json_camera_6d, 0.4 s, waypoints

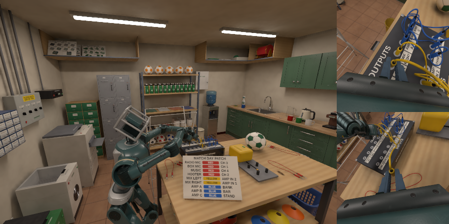R 199 280 1327, 43 55 71, 79 14 -59, 13. L 353 333 1686, 59 62 51, 53 18 -83, 13. Base. Camera 862, -1 -97 -23
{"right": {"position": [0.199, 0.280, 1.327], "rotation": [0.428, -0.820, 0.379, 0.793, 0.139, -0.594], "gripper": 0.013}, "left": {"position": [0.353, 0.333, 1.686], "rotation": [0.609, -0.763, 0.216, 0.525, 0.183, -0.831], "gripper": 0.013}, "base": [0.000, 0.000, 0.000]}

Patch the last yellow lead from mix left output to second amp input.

{"right": {"position": [0.200, 0.281, 1.328], "rotation": [0.428, -0.820, 0.380, 0.793, 0.139, -0.594], "gripper": 0.000}, "left": {"position": [0.356, 0.354, 1.693], "rotation": [0.612, -0.760, 0.219, 0.525, 0.183, -0.831], "gripper": 0.000}, "base": [0.000, 0.000, 0.000]}
